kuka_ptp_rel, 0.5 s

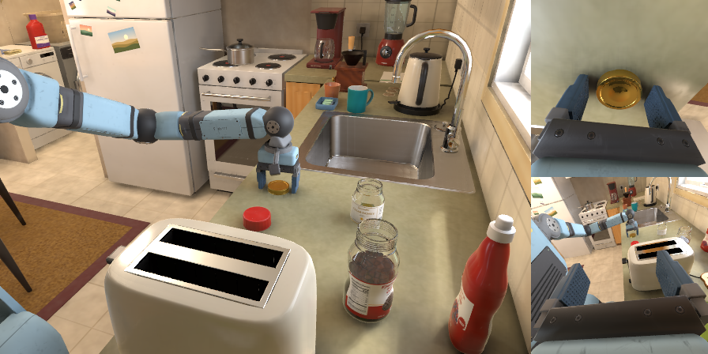R joints 42 36 -22 129 -73 56 -19, 433 -114 370, 0 100 -7, 100 0 -3, 94. L joints 6 61 1 94 -118 99 95, 489 652 16, 0 0 -100, -100 -4 0, 79. Torso joints 327. Camera 759 -168 508, -31 82 -48, 94 34 -2

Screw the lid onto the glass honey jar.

L: GRIP(43.0)
